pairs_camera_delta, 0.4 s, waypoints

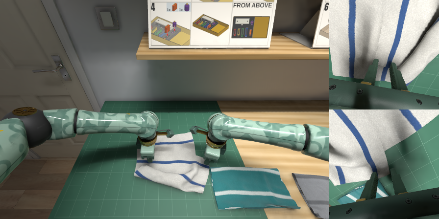R 182 207 594, -1 74 68, 35 -63 69, 30. L -61 201 602, 0 74 67, 0 67 -74, 27. Base. Head 0 43. Camera 1369, 0 -73 -68

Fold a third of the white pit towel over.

R: position x=+0 y=+13 z=+11 rotation rx=+0.1 ry=+0.0 rz=+0.0 | L: position x=+1 y=+12 z=+12 rotation rx=+0.1 ry=+0.0 rz=+0.0 | base forward=+0 left=+0 turn_left=+0.0 | head pan=+0.0 tilt=+0.1
